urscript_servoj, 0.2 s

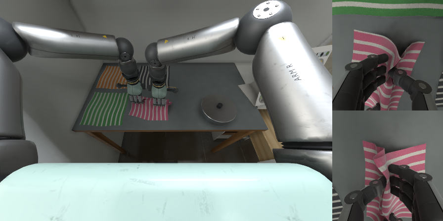R joints 105 1 -116 88 -65 15 2, 515 35 842, 1 0 -100, -100 8 -1, 0, tips 0 -7 144, 23 10 147, 0 10 146, -23 10 147. L joints 107 29 -119 100 -67 11 -26, 533 162 840, -2 0 -100, 100 -10 -2, 0, tips 0 9 144, 23 -8 147, 0 -9 146, -23 -8 147. Torso joints 663. Base. Head 0 58. Camera 125 1 1375, 53 0 -85, 0 -100 0
servoj([1.8388, 0.0191, -2.0227, 1.5348, -1.1362, 0.2682, 0.0294]) # right
rq_move(255) # right
set_thumb([0.000, -0.007, 0.144]) # right
set_index([0.023, 0.010, 0.147]) # right
set_middle([0.000, 0.010, 0.146]) # right
set_ring([-0.023, 0.010, 0.147]) # right
servoj([1.8621, 0.5016, -2.0829, 1.7398, -1.1721, 0.2007, -0.4593]) # left
rq_move(255) # left
set_thumb([0.000, 0.009, 0.144]) # left
set_index([0.023, -0.008, 0.147]) # left
set_middle([0.000, -0.009, 0.146]) # left
set_ring([-0.023, -0.008, 0.147]) # left
set_torso([0.663])
set_base([0.000, 0.000, 0.0000])
set_head([0.0002, 1.0120])

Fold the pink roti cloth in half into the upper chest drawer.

servoj([1.8628, 0.0266, -2.0079, 1.5542, -1.1497, 0.2760, 0.0305]) # right
set_thumb([0.000, -0.001, 0.142]) # right
set_middle([0.000, 0.003, 0.143]) # right
servoj([1.8826, 0.5136, -2.0700, 1.7594, -1.1880, 0.2065, -0.4441]) # left
set_thumb([0.000, 0.006, 0.144]) # left
set_middle([0.000, -0.002, 0.143]) # left
set_base([0.000, 0.000, 0.0002])
set_head([0.0020, 1.0116])
